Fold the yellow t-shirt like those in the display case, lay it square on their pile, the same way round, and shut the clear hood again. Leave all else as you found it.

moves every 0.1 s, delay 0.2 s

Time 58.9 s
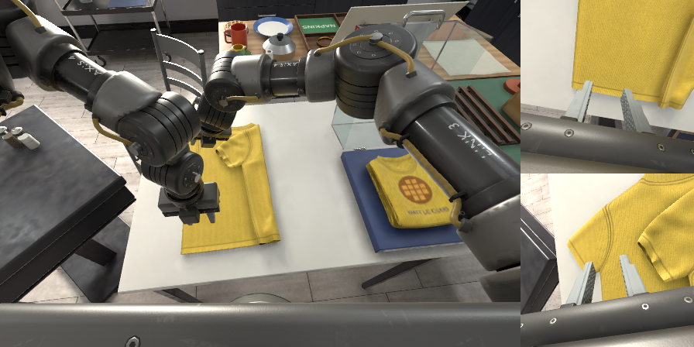C556 R456629368462586534592531524036e540549331 L464631308501600500600499510042e416532331 E500556

R498500500 L498500499500499500500 B500500545
B500500556
R497500499 B500500560
B500500555
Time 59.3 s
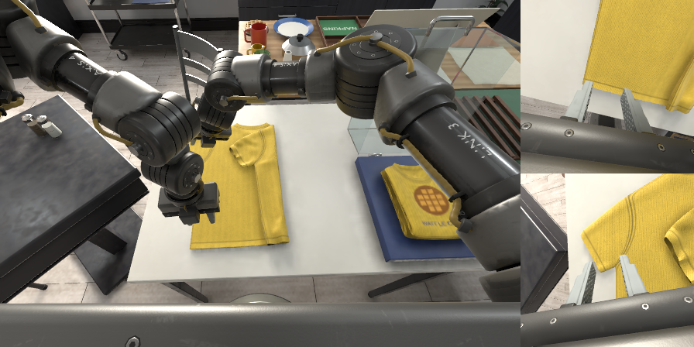C556 R455629368461586534592532524036e539550331 L464631308500600500599500510042e416532331 E500556

B500500544
B500500526
hold
R503500501 L502500501
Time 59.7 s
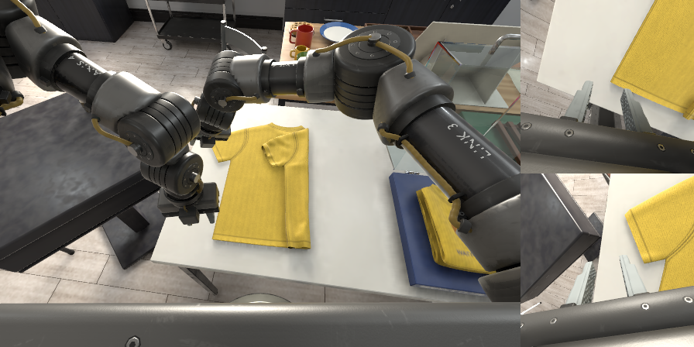C556 R455629368462586534592531524036e541550330 L464631308501600500599499511042e418532332 E500556

hold
hold
hold
hold
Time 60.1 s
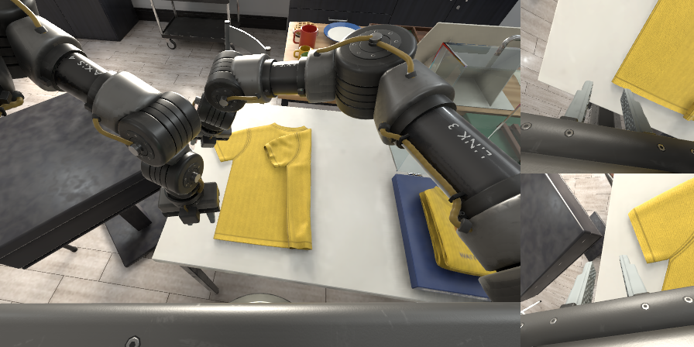C556 R456629368462586534592532524036e539550331 L464631308500600500599500511042e416532331 E500556

hold
hold
R508499500499502499500 L496499502500501500500
R517498500498504498500 L490499504500503500500
